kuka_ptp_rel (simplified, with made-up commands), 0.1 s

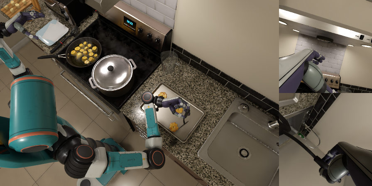R joints 40 40 -56 99 -47 -115 -9, 495 -394 1196, -28 -95 14, 96 -27 5, 16, tips 15 32 122, 22 62 123, 6 63 122, -8 29 64, -17 31 57. L joints 13 54 62 126 97 -86 54, 320 383 1501, 50 -76 -43, -86 -34 -39, 93, tips 15 10 122, 21 -103 119, 4 -105 123, -13 -106 119, -28 -102 98. Torso joints 594. Camera 183 -440 2108, 26 32 -91, 64 -76 -8

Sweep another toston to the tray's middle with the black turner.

R: PTP_REL {A1 -2.10, A2 -1.46, A3 3.77, A4 -0.59, A5 -2.75, A6 0.26, A7 -1.83}
R: GRIP(0.8)
L: PTP_REL {A1 -0.06, A2 -0.18, A3 0.08, A4 0.13, A5 -0.02, A6 -0.06, A7 -0.05}
SET_torso({t1 1.0})
